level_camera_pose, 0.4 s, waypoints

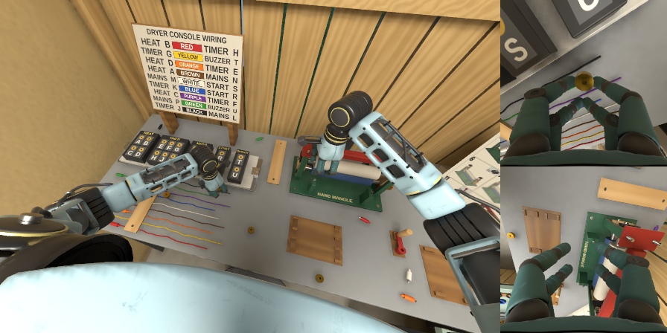R 221 497 330, 2 100 1, 7 -1 100, 34, tips 19 -26 131, 19 25 131, -19 25 131, -19 -25 131. L -139 687 333, 0 100 0, 72 0 -70, 20, tips 18 19 131, 19 -18 131, -19 -6 131, -19 5 132. Base. Camera 1549, 0 84 55, 100 0 0
R555624333502600501507499600034t500500500i500500500m500500500r500500500 L465672333500600500572500430020t500500500i500500500m500500500r500500500 B500500500

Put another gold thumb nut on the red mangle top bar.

R524648311501600500486500599036i500501500m500501500r500499500 L464672334500600500572500430006t500492498i500513496m500514493r500485493
